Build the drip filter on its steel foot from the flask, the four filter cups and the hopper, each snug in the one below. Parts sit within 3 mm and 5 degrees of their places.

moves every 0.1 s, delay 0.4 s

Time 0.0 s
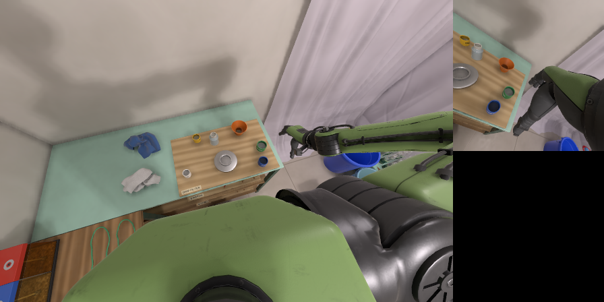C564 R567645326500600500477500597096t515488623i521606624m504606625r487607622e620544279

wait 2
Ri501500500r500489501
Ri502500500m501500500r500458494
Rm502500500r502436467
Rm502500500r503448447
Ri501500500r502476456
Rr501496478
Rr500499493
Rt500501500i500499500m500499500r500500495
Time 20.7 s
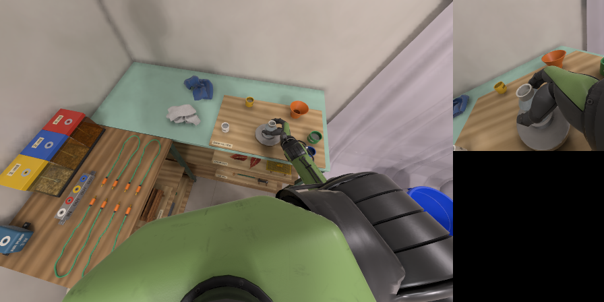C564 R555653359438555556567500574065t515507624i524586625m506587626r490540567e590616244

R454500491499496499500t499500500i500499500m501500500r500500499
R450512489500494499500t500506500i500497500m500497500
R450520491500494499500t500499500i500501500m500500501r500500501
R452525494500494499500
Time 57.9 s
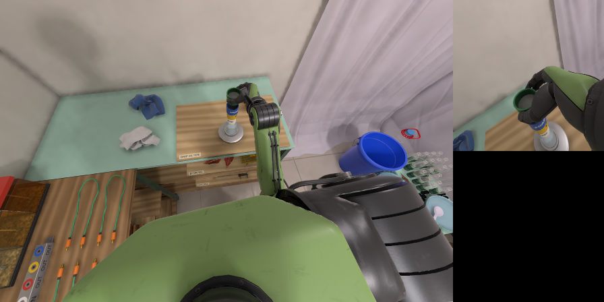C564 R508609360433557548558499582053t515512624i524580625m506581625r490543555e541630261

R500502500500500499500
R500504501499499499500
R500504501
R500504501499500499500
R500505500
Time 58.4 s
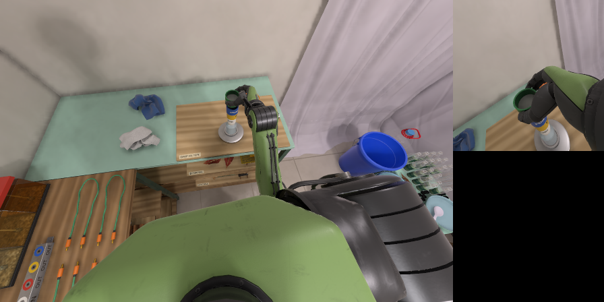C564 R507610360433557547558500582053t515512624i524580625m506581625r490543555e540630260

R500505500
R500505499
R499504499
R499504500
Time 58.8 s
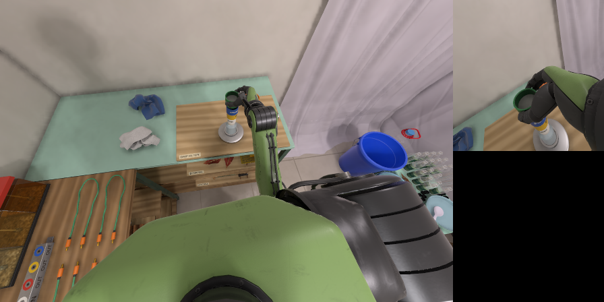C564 R507612360433559546557500582053t515512624i524580625m506581625r490543555e540630260

R500504500500500500500
R500503500
hold
hold
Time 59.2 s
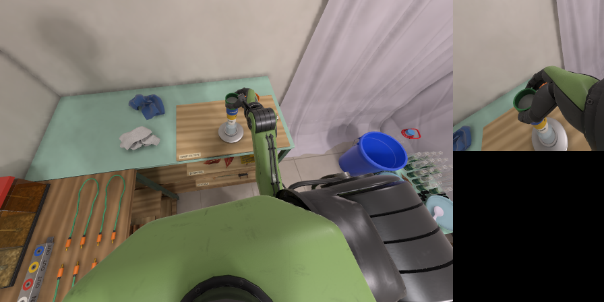C564 R507614360433559546557500582053t515512624i524580625m506581625r490543555e540630259

hold
hold
R500501500
Rt500514498
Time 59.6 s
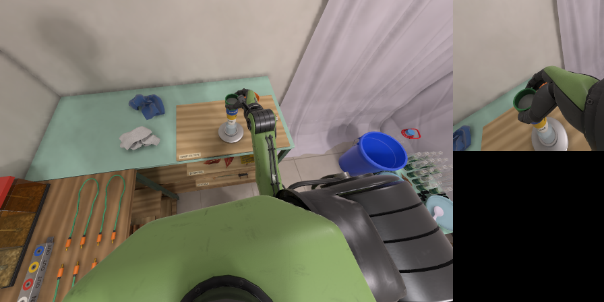C564 R507615360433559546557500582053t515512624i524580625m506581625r490543555e540630258

hold
R500501500
hold
Rt500510499i500495499m500495499
Rt500503500i500498500m500498500
Rt500499500i500501500m500501500
Rt500498500i500502500m500502500
Rt500497500i500503500m500504500
Rt500496500i500504500m500505500
Rt500495500i500506500m500505500r500498505
Rm500504500r500499505
Rt500498500r500499505
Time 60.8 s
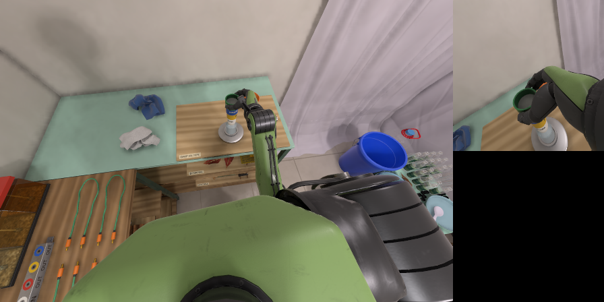C564 R507615360433559546557500582057t515510624i524582625m507582625r490543555e541630258

Rr500499506
hold
Rr500499504
Rr500500502
